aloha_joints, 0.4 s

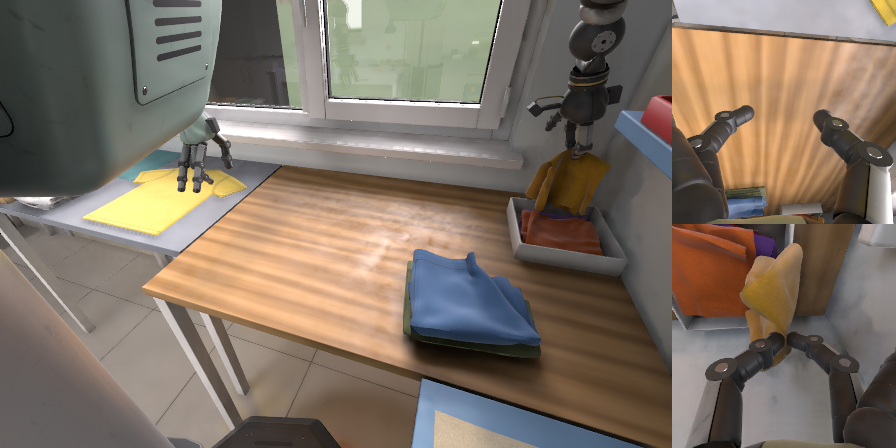R joints 87 66 -108 53 -64 -2 88, 522 -723 193, 9 -26 -96, 98 -14 13, 0, tips 0 -8 144, 23 104 128, 0 10 145, -23 103 129. L joints 93 28 -117 97 -57 0 -39, 531 111 159, 4 -12 -99, 96 -28 8, 58, tips 0 39 145, 23 -103 129, 0 -37 147, -23 -103 129. Torso joints 836. Base. Camera -160 -244 482, 81 8 -58, 6 -100 -5
[1.619, 0.486, -2.045, 1.687, -0.988, -0.008, -0.677, 0.46, 0.000, 0.039, 0.145, 0.023, -0.103, 0.129, 0.000, -0.037, 0.147, -0.023, -0.103, 0.129, 1.519, 1.160, -1.891, 0.920, -1.111, -0.037, 1.541, 0.00, 0.000, -0.008, 0.144, 0.023, 0.104, 0.128, 0.000, 0.010, 0.145, -0.023, 0.103, 0.129, 0.836, 0.000, 0.000, 0.000]

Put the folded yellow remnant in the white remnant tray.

[1.619, 0.486, -2.045, 1.686, -0.987, -0.007, -0.677, 0.46, 0.000, 0.039, 0.145, 0.023, -0.102, 0.129, 0.000, -0.037, 0.146, -0.023, -0.102, 0.129, 1.460, 1.257, -1.845, 1.063, -0.963, -0.091, 1.654, 0.00, 0.000, -0.003, 0.141, 0.023, 0.104, 0.128, 0.000, 0.001, 0.142, -0.023, 0.105, 0.127, 0.836, 0.000, 0.000, 0.000]
